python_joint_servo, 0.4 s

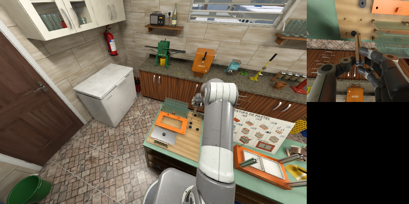R joints -9 51 -14 78 7 38 -108, 812 7 198, 35 -1 -94, 3 100 0, 17, tips 0 -16 174, 30 10 175, 0 24 179, -30 10 175. Torso joints 923. Base. Camera 16 185 934, 66 24 -72, 34 -94 0
arm.servo_j([-0.164, 0.884, -0.236, 1.361, 0.121, 0.663, -1.890])
arm.gripper.move(0.017)
arm.move_thumb(0.000, -0.016, 0.174)
arm.move_index(0.030, 0.010, 0.175)
arm.move_middle(0.000, 0.024, 0.179)
arm.move_ring(-0.030, 0.010, 0.175)
torso.move(0.923)
base.move(0.000, 0.000, 0.000)

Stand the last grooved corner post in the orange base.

arm.servo_j([-0.069, 0.745, -0.208, 1.498, 0.107, 0.666, -1.984])
arm.gripper.move(0.001)
arm.move_thumb(0.000, -0.010, 0.172)
arm.move_index(0.030, 0.011, 0.176)
arm.move_middle(0.000, 0.009, 0.175)
arm.move_ring(-0.030, 0.011, 0.175)
